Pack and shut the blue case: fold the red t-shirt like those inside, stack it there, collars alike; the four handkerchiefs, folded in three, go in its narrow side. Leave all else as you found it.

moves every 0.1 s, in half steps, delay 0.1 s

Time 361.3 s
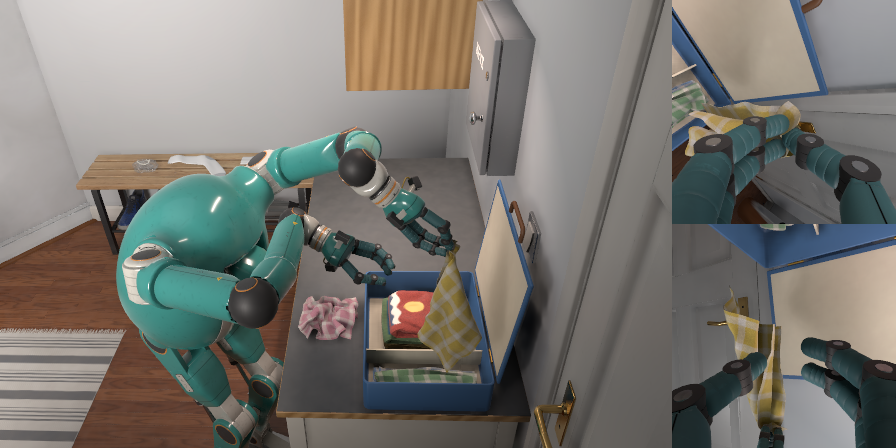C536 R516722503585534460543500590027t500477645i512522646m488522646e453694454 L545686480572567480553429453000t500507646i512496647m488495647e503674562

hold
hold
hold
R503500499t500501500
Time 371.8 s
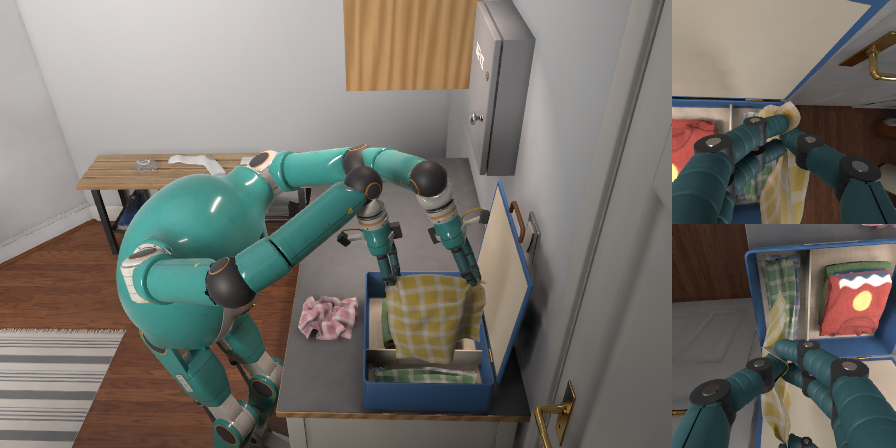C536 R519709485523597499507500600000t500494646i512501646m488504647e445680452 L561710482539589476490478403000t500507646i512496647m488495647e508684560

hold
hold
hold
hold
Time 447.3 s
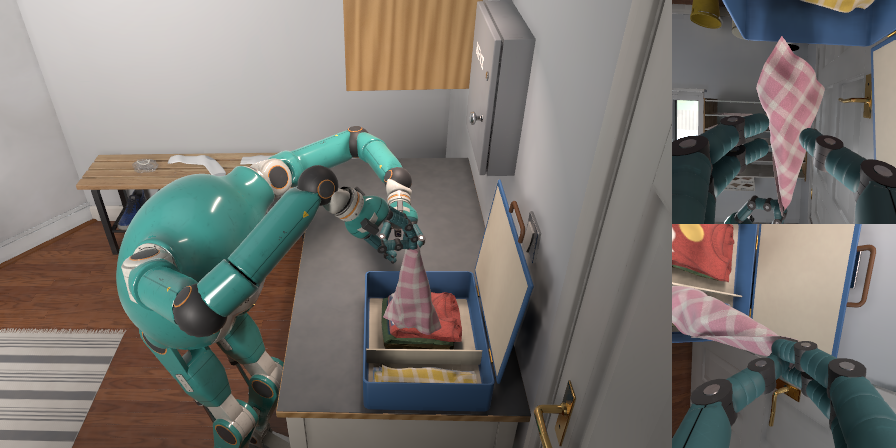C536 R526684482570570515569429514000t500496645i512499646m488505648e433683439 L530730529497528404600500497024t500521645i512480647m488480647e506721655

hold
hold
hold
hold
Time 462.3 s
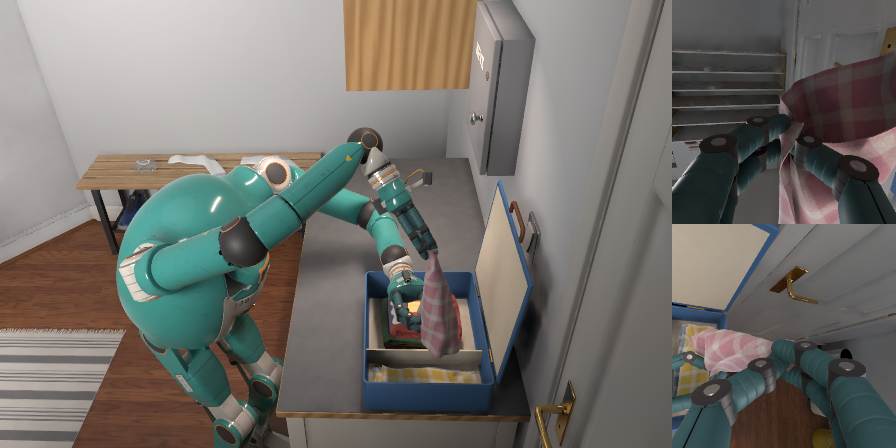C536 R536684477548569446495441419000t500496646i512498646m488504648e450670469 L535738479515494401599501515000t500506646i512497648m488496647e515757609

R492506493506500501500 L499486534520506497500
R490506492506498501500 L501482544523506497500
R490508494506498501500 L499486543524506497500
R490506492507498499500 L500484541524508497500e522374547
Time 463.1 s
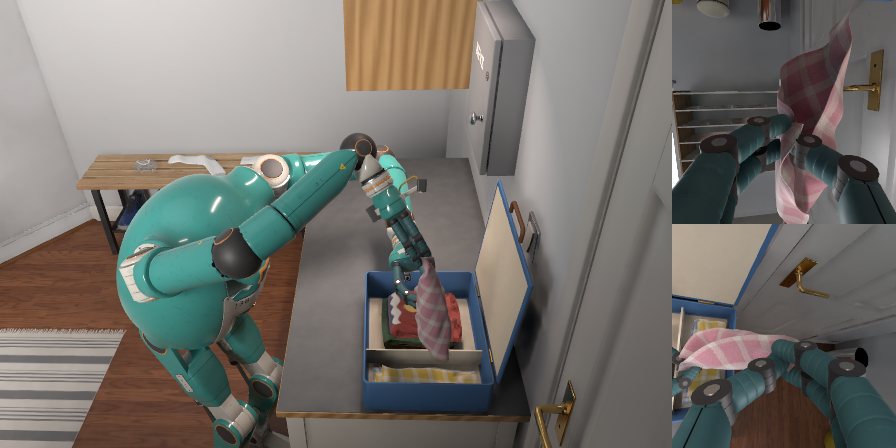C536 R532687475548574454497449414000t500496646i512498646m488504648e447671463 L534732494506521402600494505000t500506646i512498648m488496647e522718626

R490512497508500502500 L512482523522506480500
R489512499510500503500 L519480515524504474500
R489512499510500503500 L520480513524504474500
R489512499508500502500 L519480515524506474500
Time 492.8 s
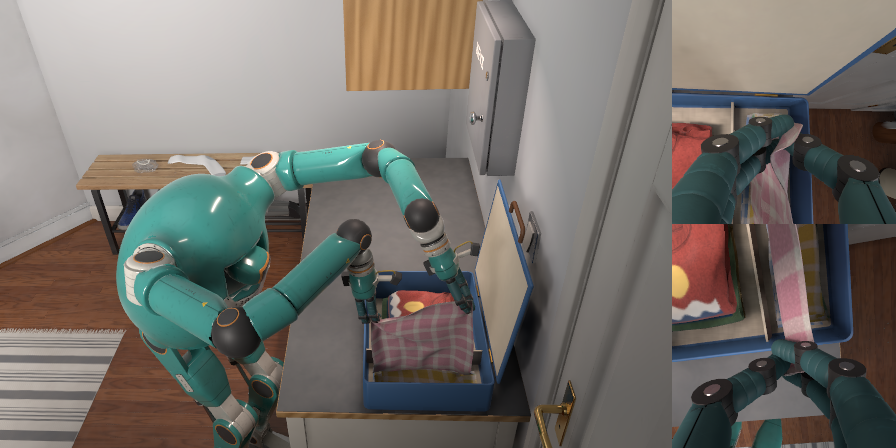C536 R509743491514599503485505401000t500497645i512499646m488505648e445701443 L561737488542586470488472405000t500505645i512499647m488495647e520692579

R501506478e488498489 L501508478
R500508479 L501508478503500499500
R499508481 L502508480
R499508481 L502508480
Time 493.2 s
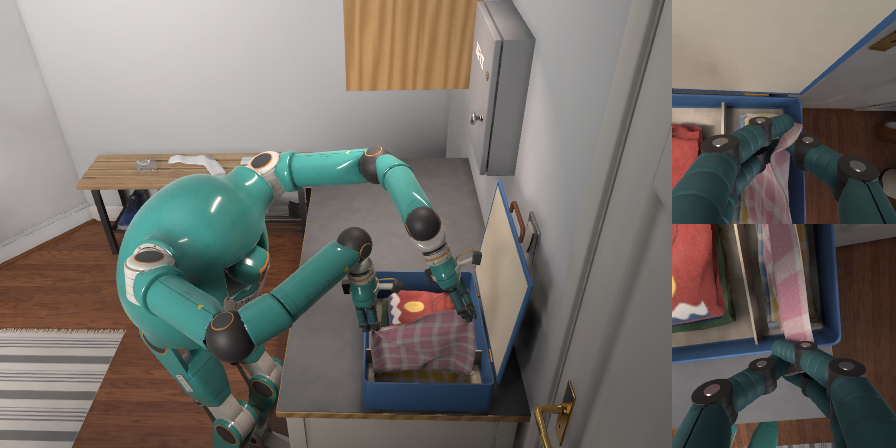C536 R509745486514599503485505401000t500497645i512499646m488505648e443702440 L561738483542586471488474404000t500505645i512500647m488495647e518693573

R500508479 L502508480500498500500
R499508481 L501508482
R500506488 L500504488503500499500
hold
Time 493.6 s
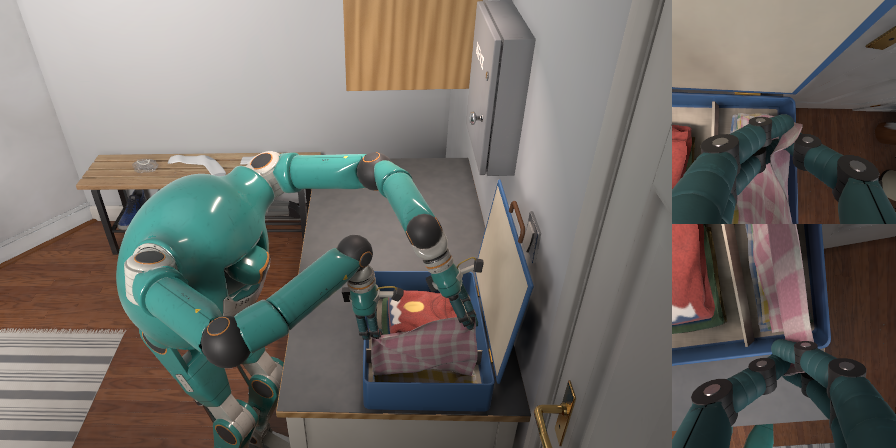C536 R509747482514599503485505401000t500497645i512499646m488505648e441703438 L561740479542587472489475404000t500505645i512499647m488495647e516695568

hold
hold
hold
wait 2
R499506493 L501506494
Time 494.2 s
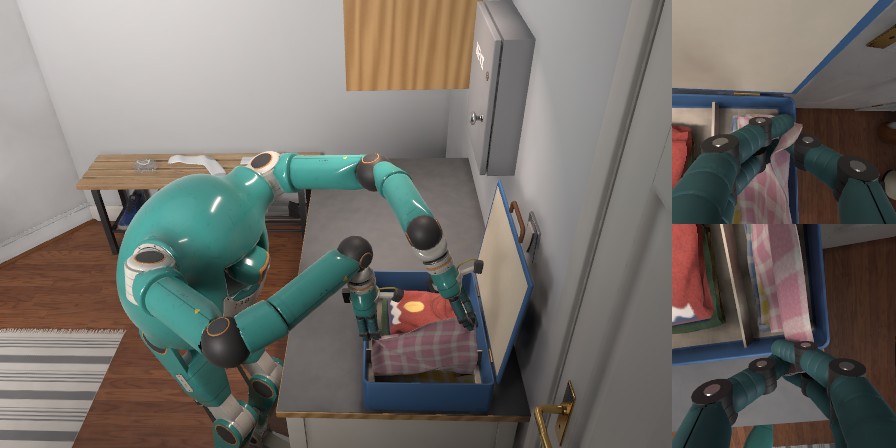C536 R509747482514599503485505401000t500497645i512499646m488505648e441703438 L561740479542587473488476404000t500505645i512500647m488495647e515695567

R501510487 L503510486
R500514484 L502514480
R500512484 L501512482
R500514484 L503512483
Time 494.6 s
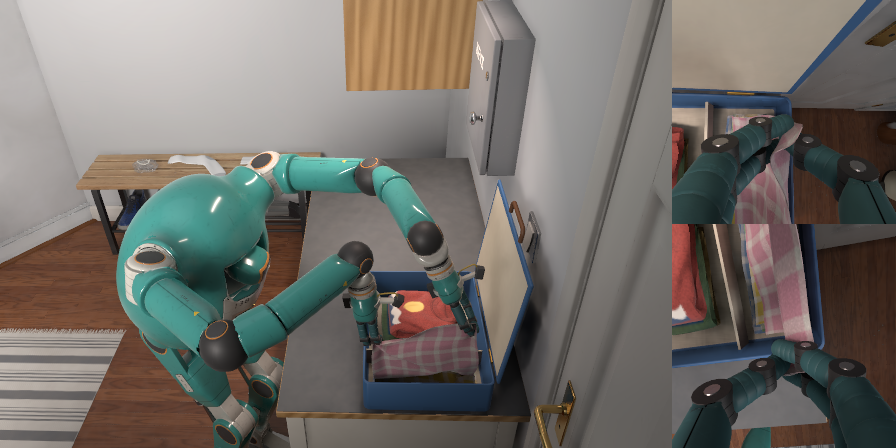C536 R509749479514599503485505401000t500497645i512499646m488505648e440704437 L561742476542587473488476404000t500505645i512500647m488495647e514696564

R502514485 L501512482498500499500
R500514484 L501514482
R500512484 L503514483
R500514484497500501500 L502514485
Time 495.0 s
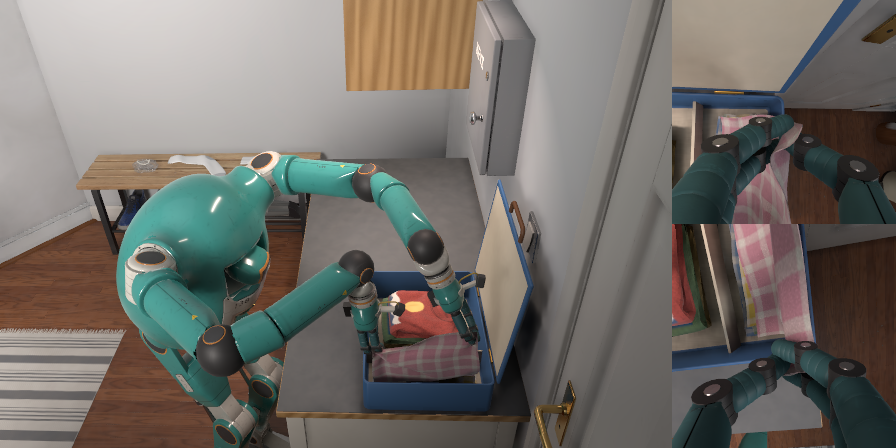C536 R509752476514599503485505401000t500497645i512499646m488505648e439706436 L561745472542587472488475404000t500505645i512500647m488495647e513698560

R502518485 L502516485
R501518487497500501500 L503516486
R501518487497500501500 L503518486
R501516487496500500500 L502516488
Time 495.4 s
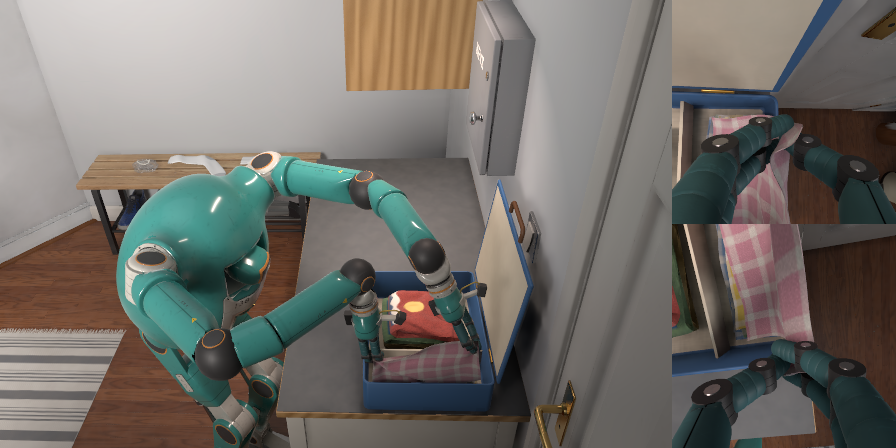C536 R510755473514599501486503401000t500497645i512499646m488505648e438707435 L562748469542587472488475404000t500505645i512499647m488495647e511701556

R502516488 L502516488
R501510494 L502508492
hold
hold
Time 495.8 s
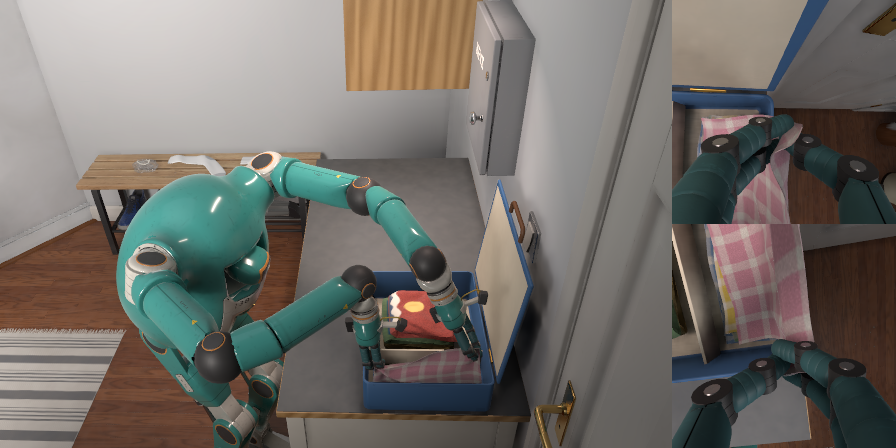C536 R510758470514599499485501401000t500497645i512499646m488505648e438709435 L562751467542587472488475404000t500505645i512499647m488495647e509703553

L500500500
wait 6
R500506504 L503506504
R500514509 L502512508
R500518512 L502516513
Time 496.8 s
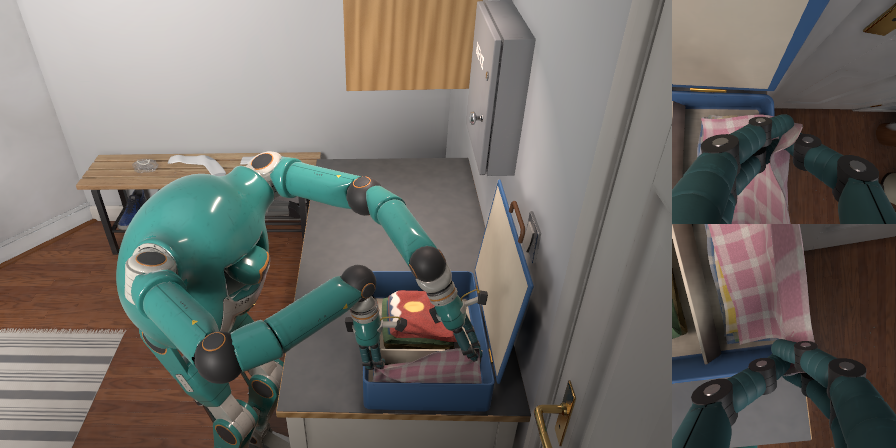C536 R510759471514599499486501401000t500497645i512499646m488505648e438709435 L562752468542586472488475404000t500505645i512499647m488495647e509703553

R502516513 L504516514
R503514515 L505516516
R503514520 L505516519
R503516523 L505516524
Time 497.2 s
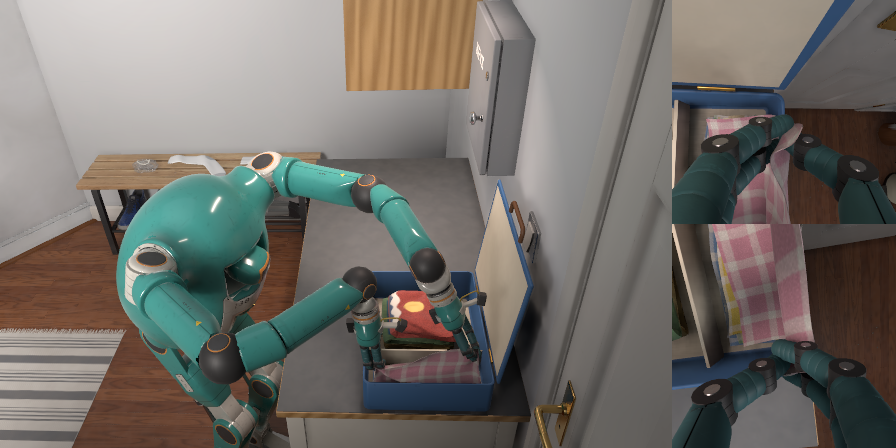C536 R511762474514599499485501401000t500497645i512499646m488505648e439711436 L563755471542586472488475404000t500505645i512499647m488495647e512704557

R503516523 L505516524
R504516521e512500511 L506516522
R504516521 L504516521
R504514518 L505516519
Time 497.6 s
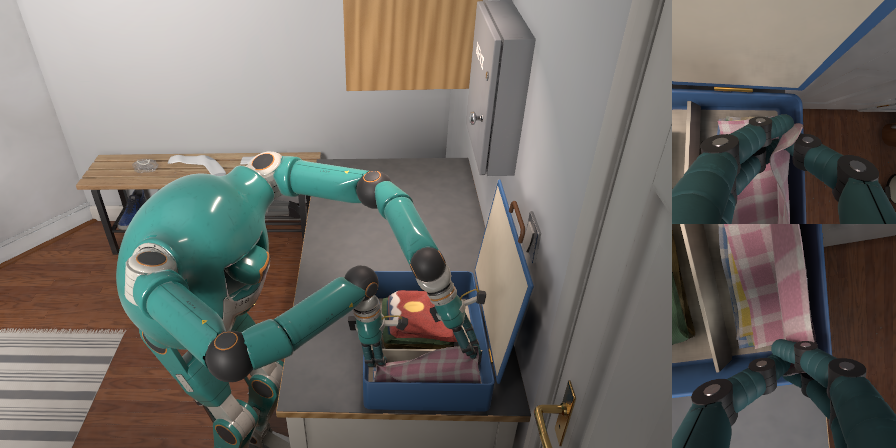C536 R512765479514599499486501401000t500497645i512499646m488505648e442712438 L564758475542586472488475404000t500505645i512499647m488495647e515705563

R503516515 L505518516
R502514513 L504516514
R502516513 L503518515
R501516514 L505518516
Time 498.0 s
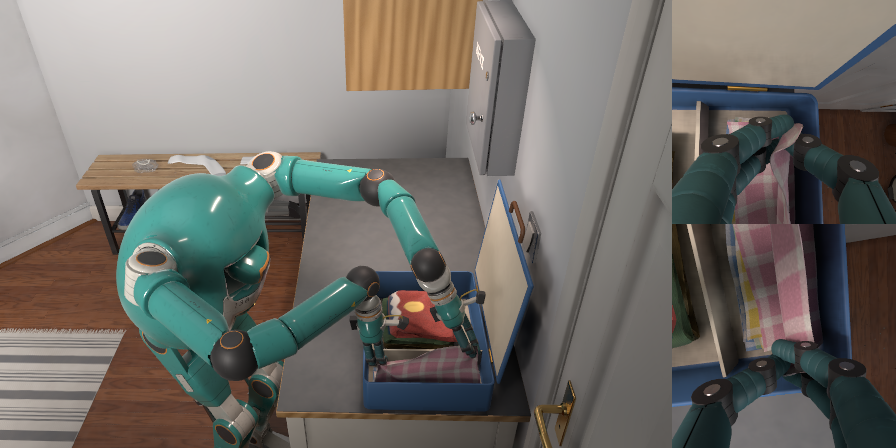C536 R512769482514599499486501401000t500497645i512499646m488505648e444713439 L564762479542586472488475404000t500505645i512499647m488495647e517706566

R503516515 L505518516
R503516515 L505518516
R502514513 L504516514
R501508507 L502508508
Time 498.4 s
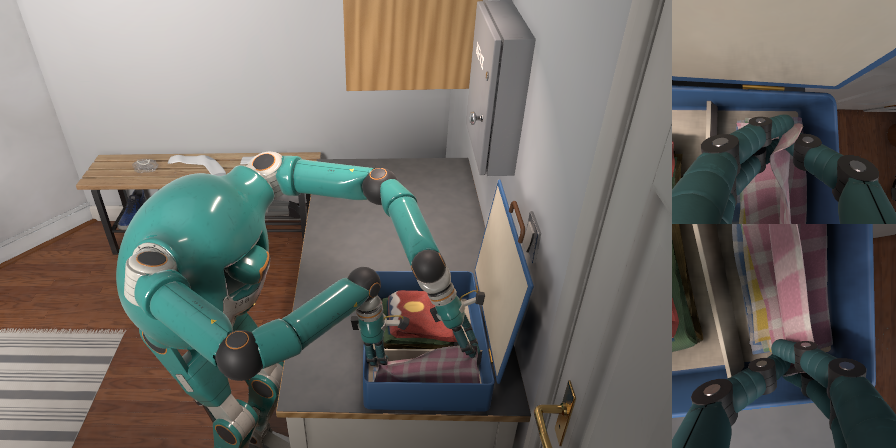C536 R513772485514599499485501401000t500497645i512499646m488505648e445715441 L565766482542586472488475404000t500505645i512499647m488495647e519707570

L501502503
hold
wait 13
R500510504 L503510504
R502518508 L504518509
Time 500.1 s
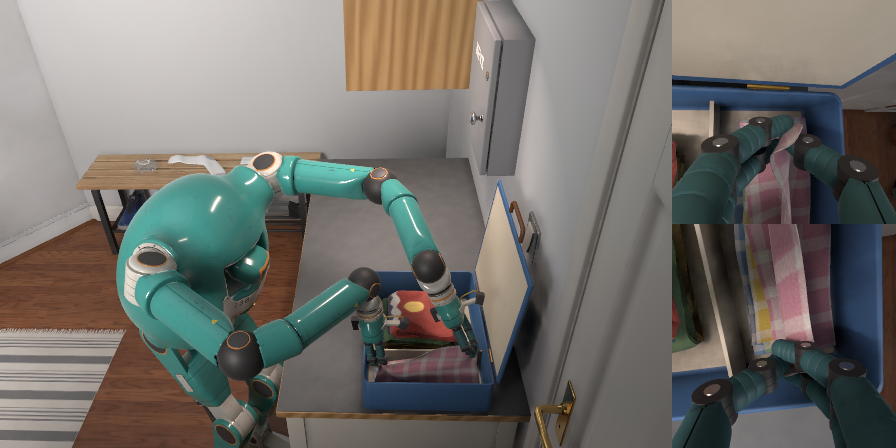C536 R513773486514599499485501401000t500497645i512499646m488505648e446716441 L565767483542586472488475404000t500505645i512499647m488495647e520708571

R503520511 L504524514
R503518511 L504522514
R500520512 L504522514
R501518510 L503520511
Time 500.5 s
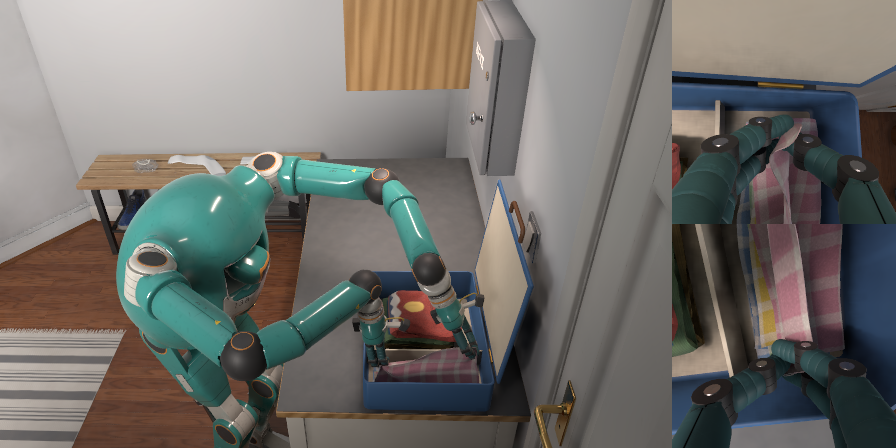C536 R514776488514599499485501401000t500497645i512499646m488505648e447718443 L566771485542586472488475404000t500505645i512499647m488495647e521710573

R501512507 L503514506
R501504503
hold
hold
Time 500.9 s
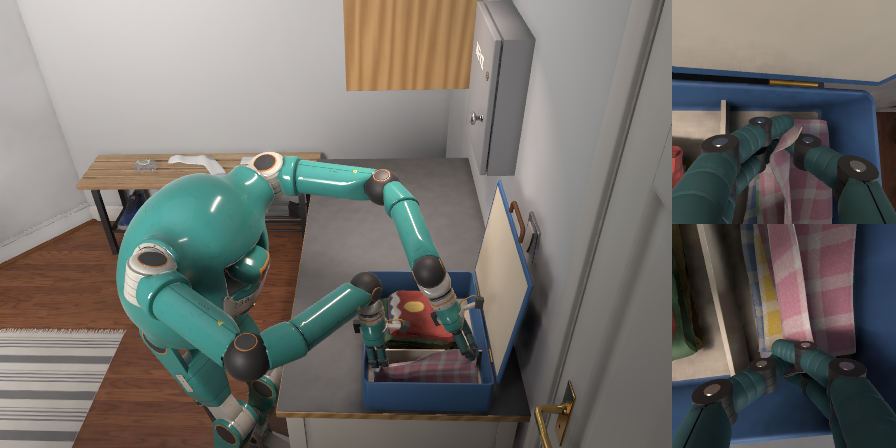C536 R514779489514599499485501401000t500497645i512499646m488505648e448720444 L566774487542586472488475404000t500505645i512499647m488495647e521711575

hold
R498504499497502501500 L501506498497500501500
R499506497496502500500 L501512494493502501500
R499508497496500500500 L500514491488502500500
R499506497496500500500 L500512491488502500500
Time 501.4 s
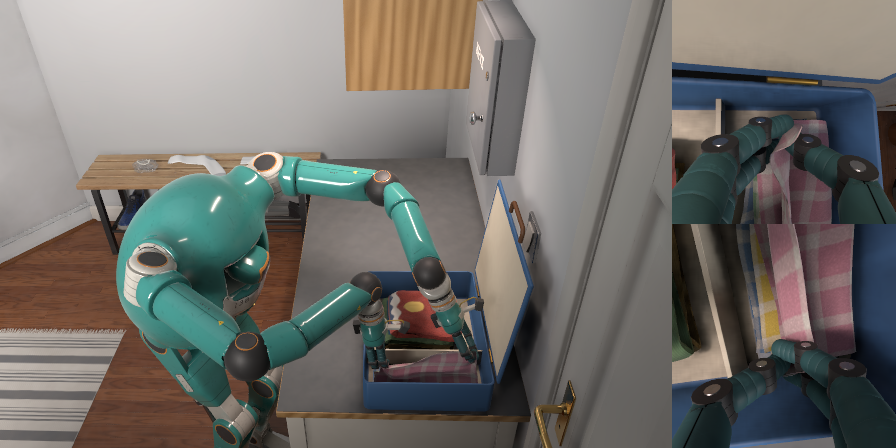C536 R514780489514599497485499401000t500497645i512499646m488505648e448720444 L566775486541586469487471405000t500505645i512499647m488495647e521712575

R499506497495500502500 L500514491488502500500
R499506497495500502500 L500514491489502499500
R499506497496500500500 L499512490491502500500
R498506495496500500500 L500512488491502500500
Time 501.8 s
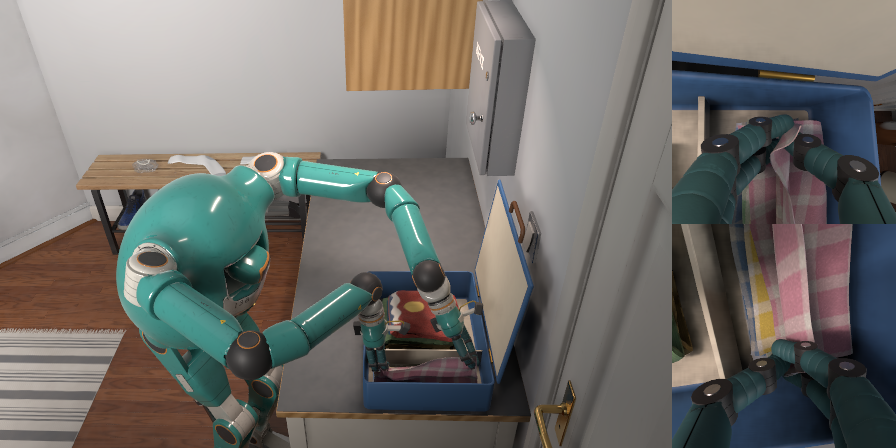C536 R514781488513599493485495401000t500497645i512499646m488505648e449720445 L566778484541583461486464408000t500505645i512499647m488495647e522715577

R499504493496500500500 L501510487491502500500
R499504493496500500500 L501510487491502500500
R499504493496500500500 L501510487490502501500
R498504495496500503500 L500510488490502501500
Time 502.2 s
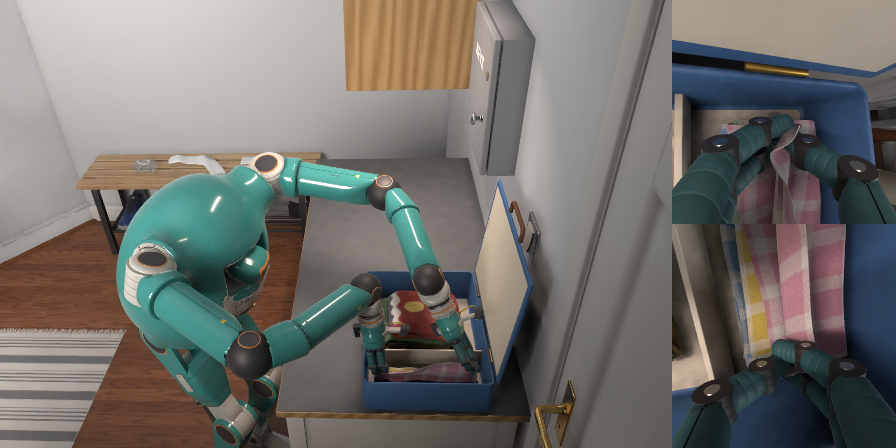C536 R514782487514599490485492401000t500497645i512499646m488505648e449720445 L566780481540580455485458411000t500505645i512499647m488495647e522717578

R499502497497502501500 L499506493
hold
R500500500500500500500 L501500498
hold
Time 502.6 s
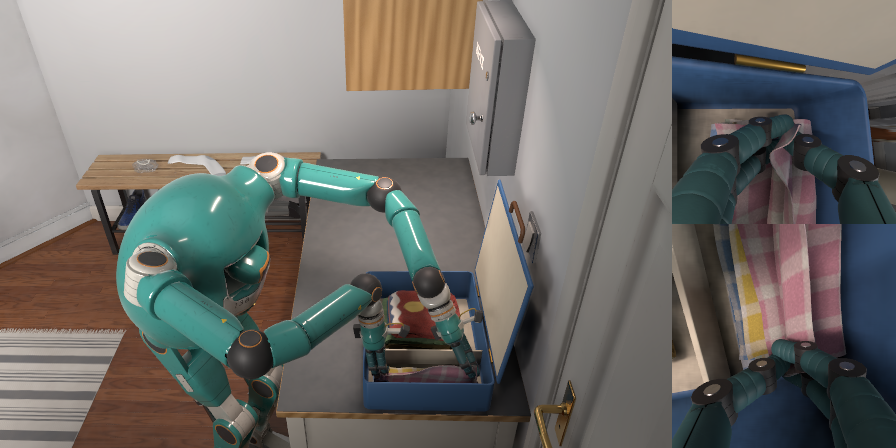C536 R514783486513598488484491402000t500497645i512499646m488505648e449720445 L566781480539579452484455412000t500505645i512499647m488495647e522719578

hold
hold
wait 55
R498496503502500501500 L501494507503500499500
R499494506504500500500 L500488512507498499500
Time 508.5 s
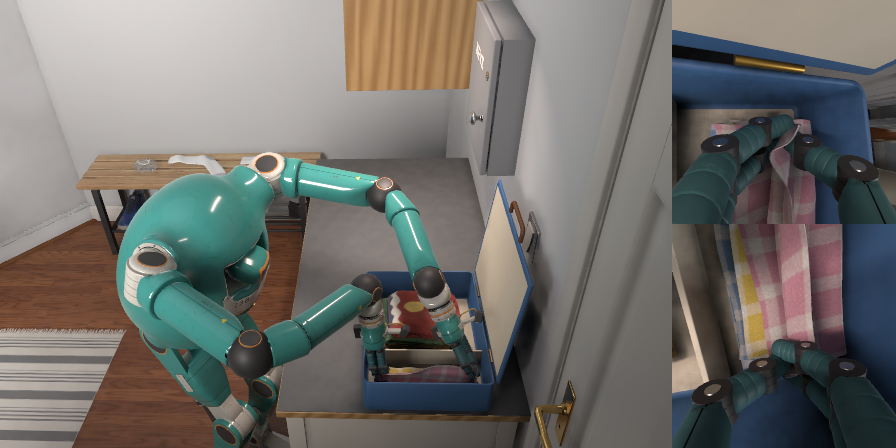C536 R514783486513598489484491402000t500497645i512499646m488505648e449720445 L566781480539579453484455412000t500505645i512499647m488495647e522719578

R500492509 L501484514510498499500
R500494509504500500500 L501486514510498499500
R500492512505500498500 L501486514509498500500
R501492510504500500500 L501486514509498500500
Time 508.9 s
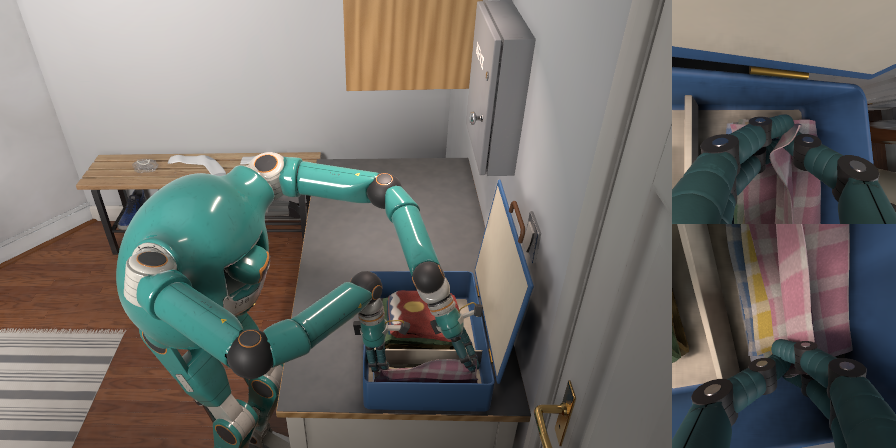C536 R514781488513599492484494401000t500497645i512499646m488505648e449720445 L566778483540582459485461409000t500505645i512499647m488495647e522716578

R500492509504498500500 L501486514509498500500
R500492509504498500500 L501488514510498499500
R499494511507500499500 L502490517512498500500
R500496512507500499500 L503490520512496500500
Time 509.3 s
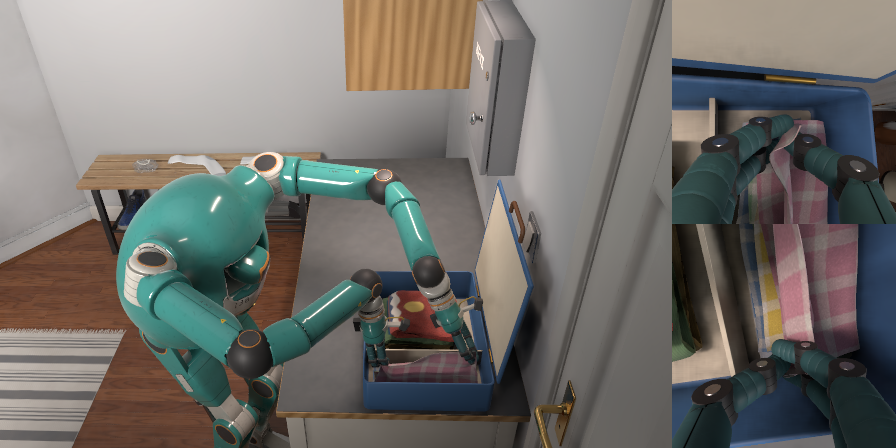C536 R514779490514599496485498401000t500497645i512499646m488505648e449719445 L566775486541584465486467406000t500505645i512499647m488495647e522713578

R500498512507500499500 L503492520512496500500
R502498513507500499500e499496497 L501494519512498500500
R500496512507500499500 L503494520512498500500e498482495
R500496512507500499500 L503494520512498500500e498482495
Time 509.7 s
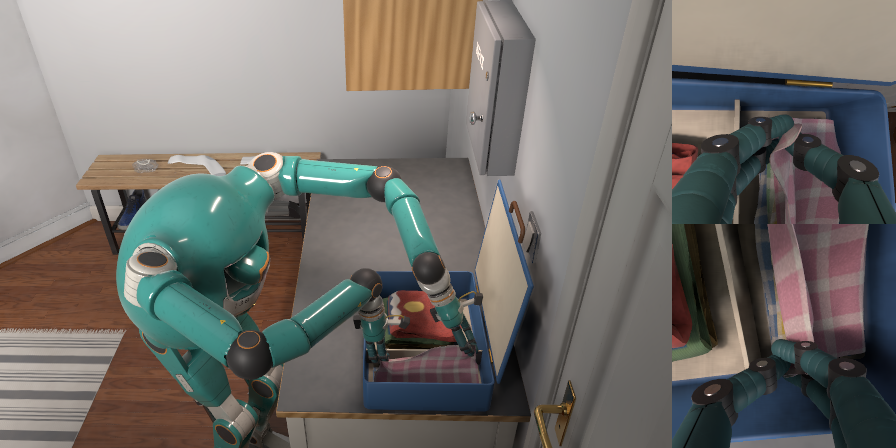C536 R515779493514599501485503401000t500497645i512499646m488505648e449720445 L566774491542587473488476404000t500505645i512499647m488495647e522711578

L500494512507498499500
L500502504
hold
hold
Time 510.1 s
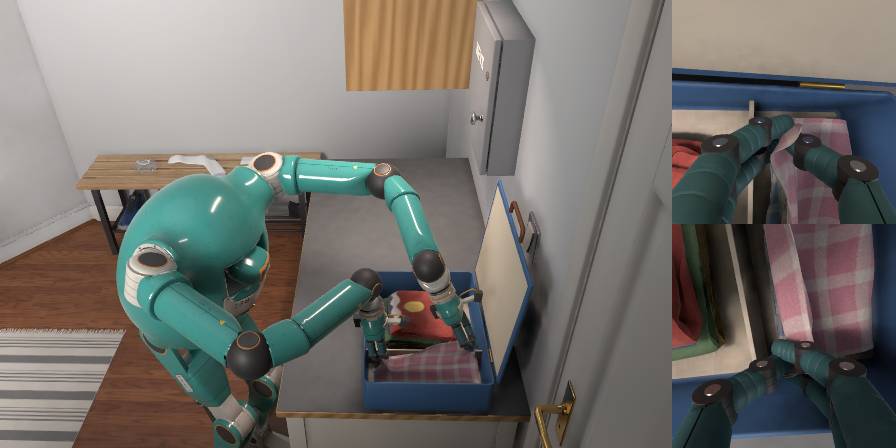C536 R515778494514599504485506401000t500497645i512499646m488505648e449720445 L567773493542588477489480403000t500505645i512500647m488495647e522708578

hold
R499500502502500501500
hold
R498506499 L501508498
R499512497 L501514498503500499500
R499514497 L501516498
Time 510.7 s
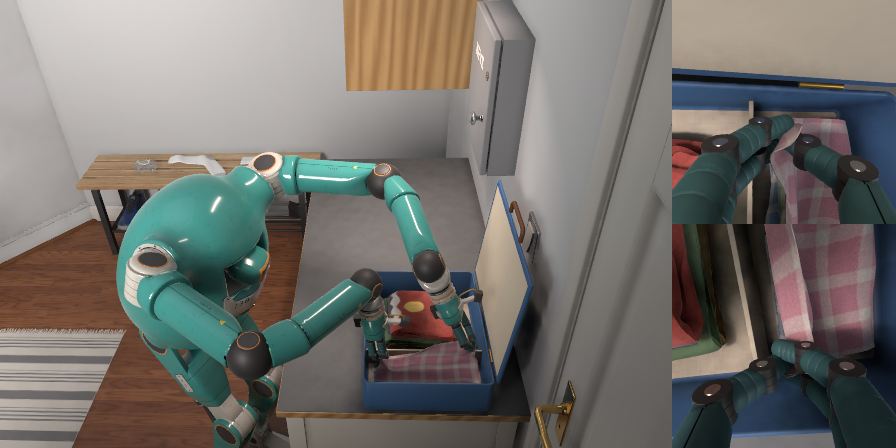C536 R515779495514599504485506401000t500497645i512499646m488505648e449720445 L567774493542588477489480403000t500505645i512500647m488495647e522709578

R499514497 L502514497
R498510495498500499500 L500512491497500501500
R500506491496500500500 L501508487495500502500
R499502490496500500500 L499504486491502500500
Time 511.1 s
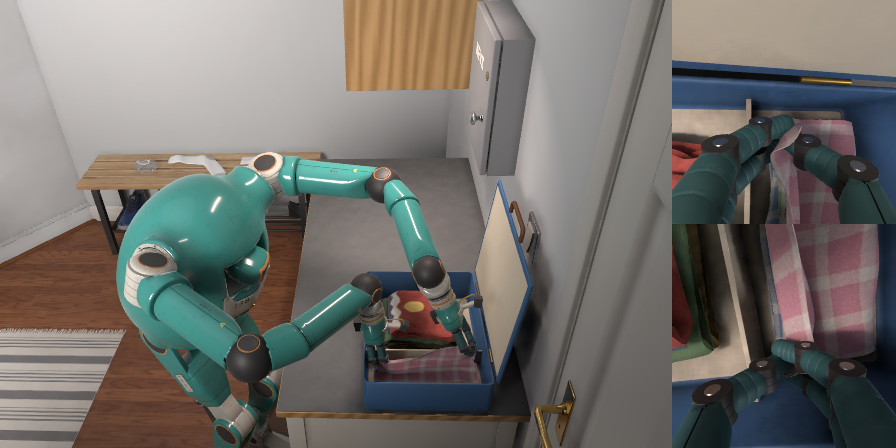C536 R514781494514599504485506401000t500497645i512499646m488505648e448721444 L567777492542588478489480403000t500505645i512500647m488495647e522711576

R498502492496500500500 L499504486491502500500
R498502495 L500504491
hold
hold
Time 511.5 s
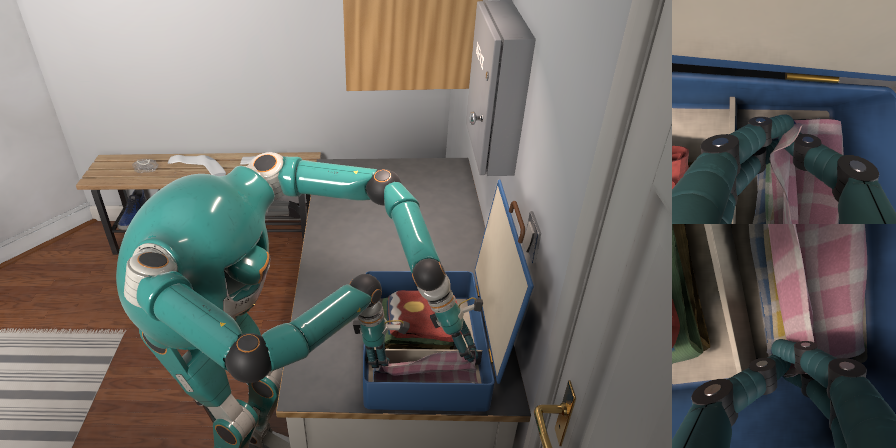C536 R514782492514599501485503401000t500497645i512499646m488505648e448721444 L566778489542587473489475404000t500505645i512499647m488495647e522712576

hold
R499498497497500501500 L501500494496500500500
R499498493495500502500 L501500487491502500500
R499500490 L500502484491502500500
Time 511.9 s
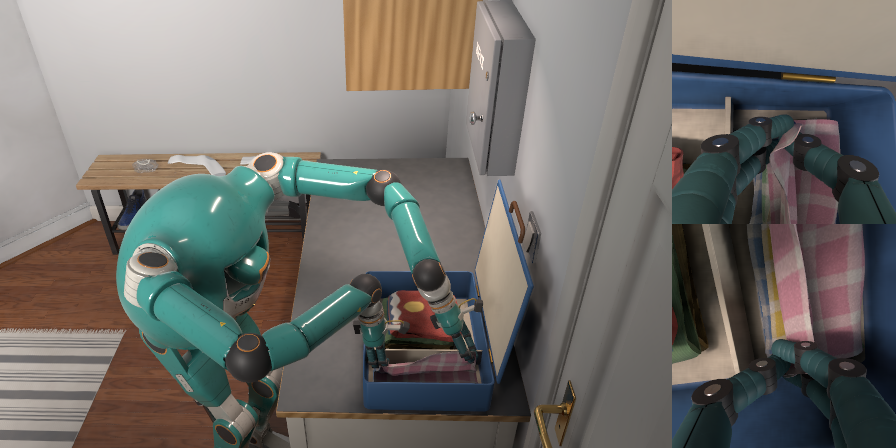C536 R514782491514599500485502401000t500497645i512499646m488505648e448721444 L566778488542586471488473404000t500505645i512499647m488495647e522712576

R499500490496500500500 L499502481491502500500
R499498490496500500500 L499500481491502500500
R499498493496500500500 L501500482491502500500
R499500493496500500500 L502504485491502500500
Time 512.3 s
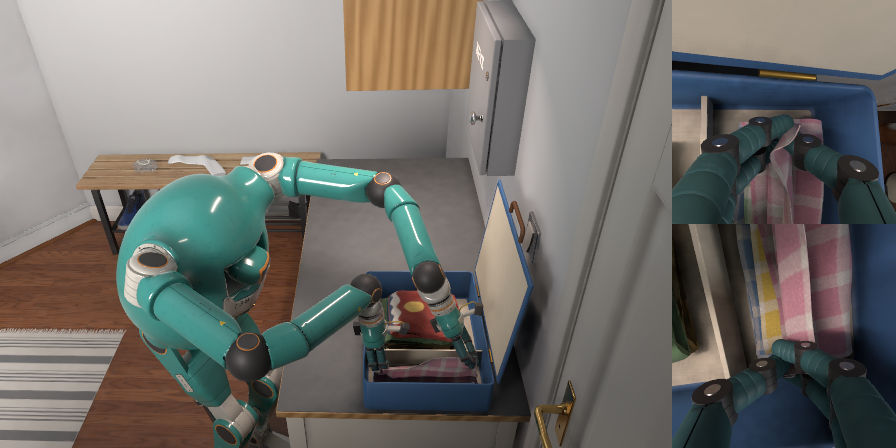C536 R514781489514599497485499401000t500497645i512499646m488505648e448720444 L566778484541584465487467407000t500505645i512499647m488495647e522714576

R499502493495500502500 L499508486493502501500
R499504493495500502500 L501508487493502501500
R498504495496502500500 L501506487491502500500
R498502495496502500500 L501508487491502500500
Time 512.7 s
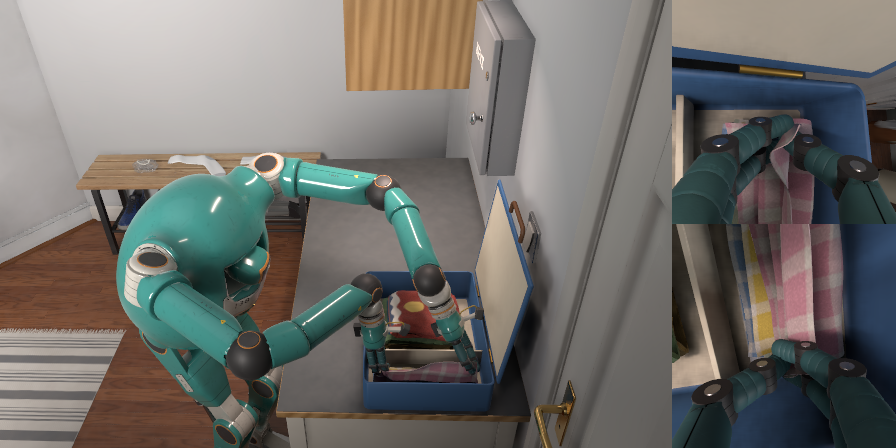C536 R514782488514599493485495401000t500497645i512499646m488505648e449720445 L566779481540582459485462409000t500505645i512499647m488495647e522716575

R499502493495500502500 L501508487493502501500
R499504493495500502500 L501508487493502501500
R498504495496500500500 L500508488493500501500
R498504495496500500500 L500510488494500499500
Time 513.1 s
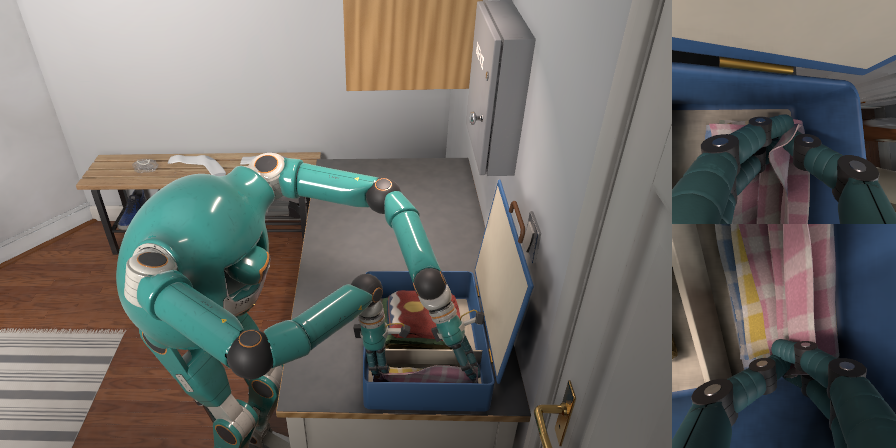C536 R514783486513599489484491402000t500497645i512499646m488505648e449720445 L566781478539580454484457411000t500505645i512499647m488495647e521718575

R498502495 L500510488494502499500
R499502497497500501500
L502502497
hold
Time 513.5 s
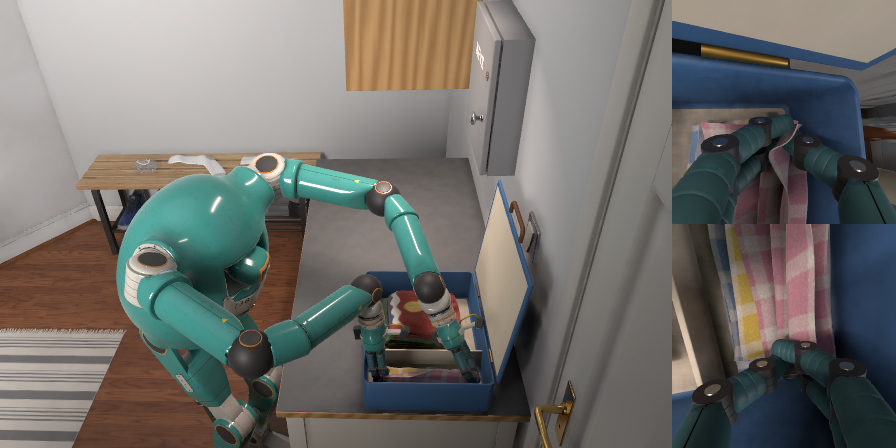C536 R514783485513598487485489402000t500497645i512499646m488505648e449719445 L566782476539578451484454413000t500505645i512499647m488495647e521720575

hold
hold
hold
hold
hold
R498500499
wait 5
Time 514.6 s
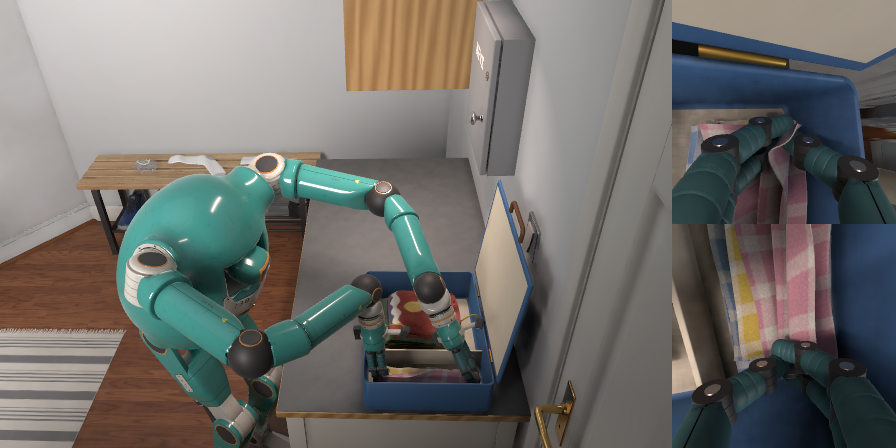C536 R514783485513598487485489402000t500497645i512499646m488505648e449719445 L566782476539578451483454413000t500505645i512499647m488495647e521720575

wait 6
R500500500
hold
R499498502503500499500 L502496505
R499496506504500500500 L501490514504498500500
R500494509507500499500 L501486519509498500500
R500494512507500499500 L501486519512498500500
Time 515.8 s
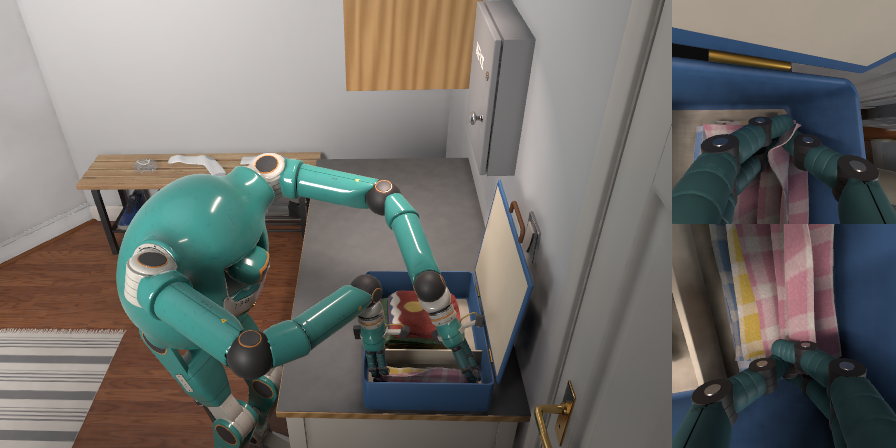C536 R514783486513598488485490402000t500497645i512499646m488505648e449720445 L566781477539579452484455412000t500505645i512499647m488495647e522719576

R500492512507500499500 L502488522512496500500
R500492512507500499500 L500486521512496500500
R499494511507500499500 L500484521510498499500
R499494511507500499500 L501486519509498500500
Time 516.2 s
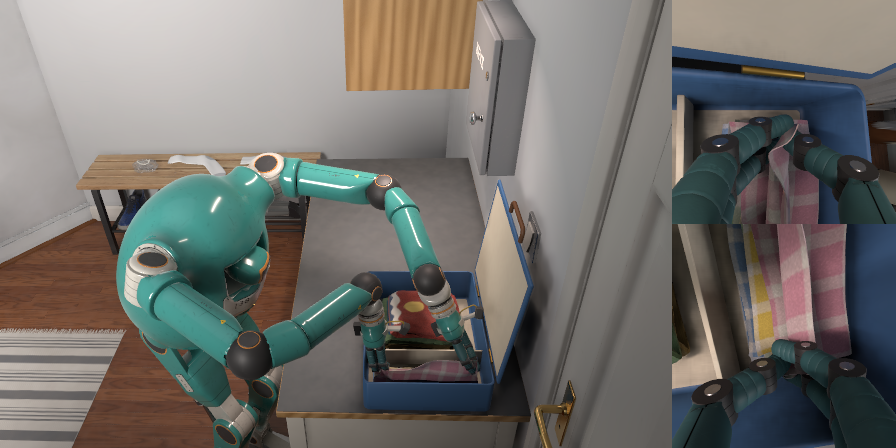C536 R514781488514599493484496401000t500497645i512499646m488505648e449720445 L566778482540582460486462409000t500505645i512499647m488495647e522715576

R501494510506498501500 L503488520511498501500
R501496510506498501500 L501490519512498500500
R500496509507500499500 L502494517510498499500
R500498509507500499500 L502494517509498500500
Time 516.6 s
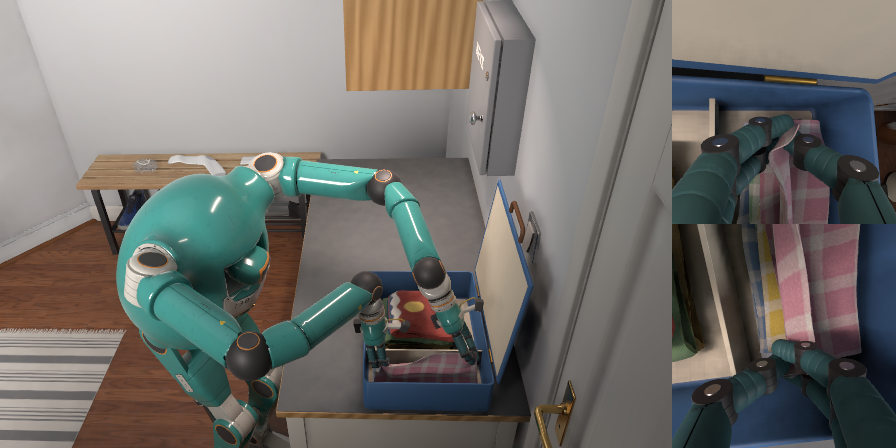C536 R514780490514599498485500401000t500497645i512499646m488505648e449720445 L566776486541585466487469406000t500505645i512499647m488495647e522712577

R500498509507500499500 L501494519509498500500
R500498512507500499500 L502494517509498500500
R500498509507500499500 L502494517510498499500
R500498509507498499500 L502494517510498499500
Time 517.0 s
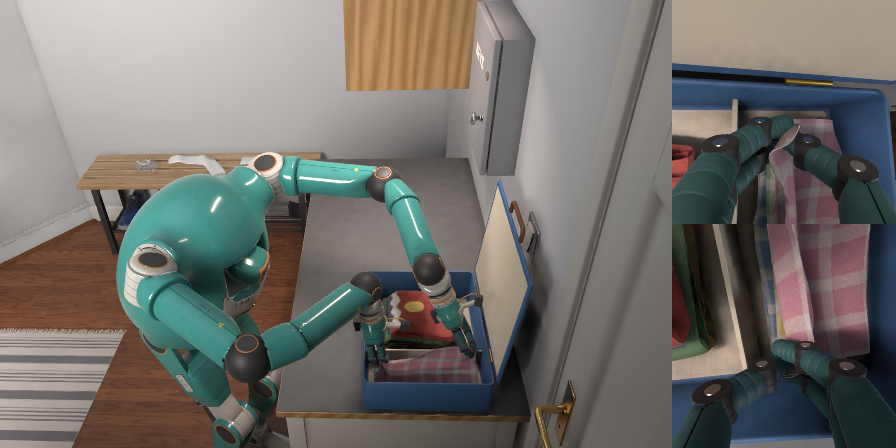C536 R514779493514599504485506401000t500497645i512499646m488505648e448721444 L567775490541587472488475404000t500505645i512499647m488495647e522711578

R499500506507500499500 L501498514507498499500
R499506502506500501500 L502504505504498500500
R499510497504500500500 L500510500
R500510496504500500500 L501514498503498499500
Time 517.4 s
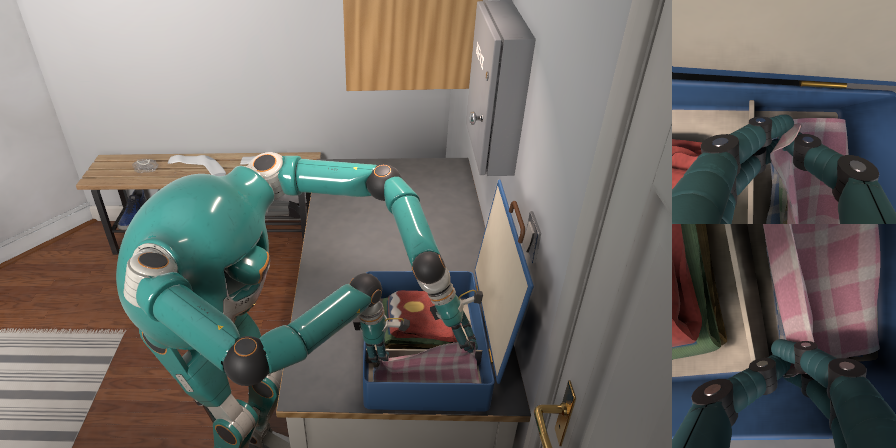C536 R514780494514599509486511402000t500497645i512499646m488505648e447722443 L567774493542588478489480403000t500505645i512500647m488495647e522709577

R500508496503500499500 L501510498
hold
hold
hold
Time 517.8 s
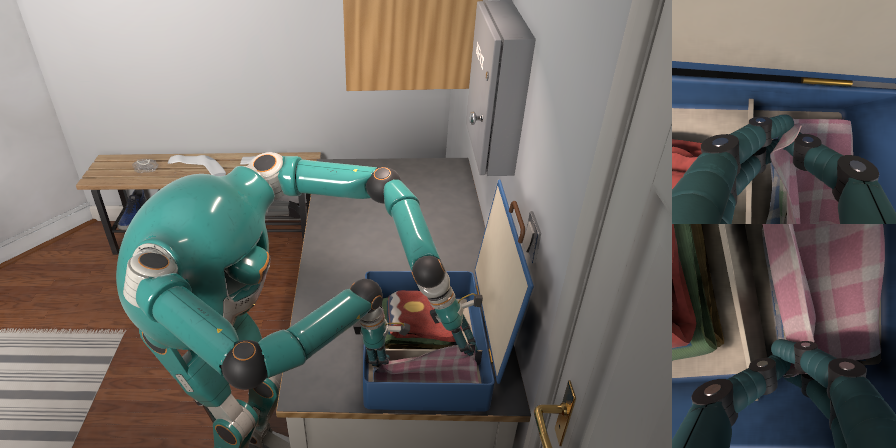C536 R515781493515598511486513402000t500497645i512499646m488505648e446724443 L567776493543588479490481402000t500505645i512500647m488495647e522710576

R498500499t500511494i500494496m500487493
R497500496t500499498i500505499m500498496
R497498496t500486500i500517501m500511498
Rt500482501i500519501m500515498
R498498499t500482502i500520502m500514499
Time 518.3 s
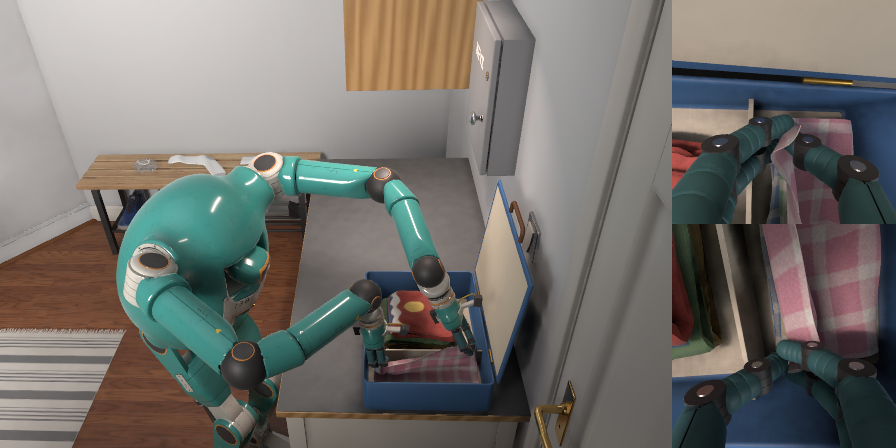C536 R514781493515598511486513402000t500491644i512507645m488510646e446724442 L567776493543588479490481402000t500505645i512500647m488495647e522710576

R499498497t500491501i500510501m500508500
Rt500497500
hold
R500500500t500501500
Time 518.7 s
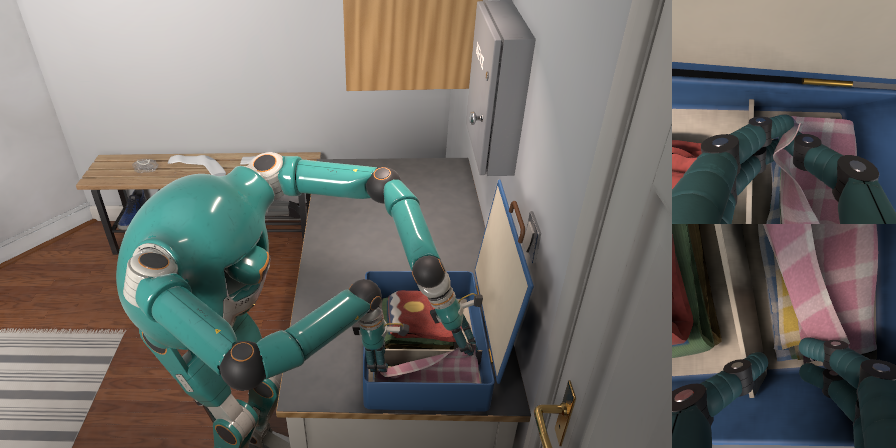C536 R514781493515598511486513402025t500478645i512520647m488520646e446723442 L567776493543588479490481402000t500505645i512499647m488495647e522710576

hold
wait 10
L498500495
L500502488497502501500
L499502486496502500500
